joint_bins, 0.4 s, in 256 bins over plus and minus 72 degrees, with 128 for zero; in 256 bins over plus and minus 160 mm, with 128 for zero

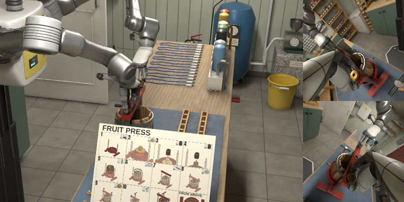R joints 105 65 -110 123 119 -26 -31, 538 -123 293, 1 0 -100, 6 100 0, 31, tips 15 27 135, 26 75 135, 6 74 136, -11 44 71. L joints 101 65 -103 123 119 -34 -47, 537 124 292, 13 3 -99, 22 97 6, 31, tips 15 -27 134, 26 -74 135, 7 -74 135, -11 -43 72. Torso joints 904. Base. Camera 897 -1660 1110, -15 88 -45, 98 18 2

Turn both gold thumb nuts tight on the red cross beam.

114 124 151 114 146 97 87 76 128 128 128 128 128 128 128 128 128 128 128 128 143 129 95 141 62 160 211 76 128 128 128 128 128 128 128 128 128 128 128 128 128 128 128 128
